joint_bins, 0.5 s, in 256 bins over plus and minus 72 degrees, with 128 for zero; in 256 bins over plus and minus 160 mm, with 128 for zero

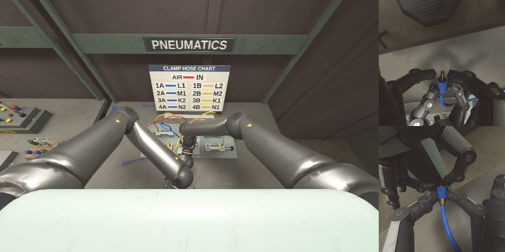R joints 61 -4 -121 56 -70 52 88, 235 42 84, -88 19 -44, 34 89 -29, 8, tips 0 -13 143, 23 87 141, 0 12 145, -23 78 145. L joints 65 3 -128 122 -74 -50 105, 203 50 71, 15 -3 -99, 32 95 2, 16, tips 0 17 129, 23 -98 133, 0 -16 131, -23 -99 132. Torso joints 925. Base. Head 0 57. Camera 125 0 818, 54 0 -84, 0 -100 0

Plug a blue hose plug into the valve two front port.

129 129 129 129 129 127 127 0 128 128 128 128 128 128 128 128 128 128 128 128 127 129 125 133 126 123 131 30 128 128 128 128 127 128 128 129 128 128 127 127 128 128 128 128 128 128
